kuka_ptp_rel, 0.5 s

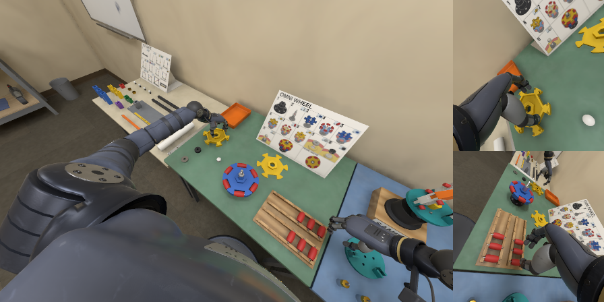R joints 43 87 -76 131 79 -32 -22, 335 -253 977, 0 0 -100, 48 88 0, 30, tips 15 24 124, 24 70 125, 7 69 125, -10 40 66, -21 39 60. L joints 29 47 -33 81 59 -52 -8, 594 339 912, 0 -2 -100, -93 36 -1, 62, tips 15 -8 124, 24 -85 126, 6 -85 125, -10 -40 66, -22 -39 60. Torso joints 821. Base. Camera 114 34 1522, 51 28 -81, 47 -88 0

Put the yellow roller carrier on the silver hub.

R: PTP_REL {A1 -0.04, A2 0.13, A3 -0.03, A4 0.12, A5 -0.06, A6 0.10, A7 0.02}
R: GRIP(30.4)
L: PTP_REL {A1 5.97, A2 -7.32, A3 0.01, A4 -22.84, A5 4.42, A6 5.68, A7 -13.34}
L: GRIP(61.7)
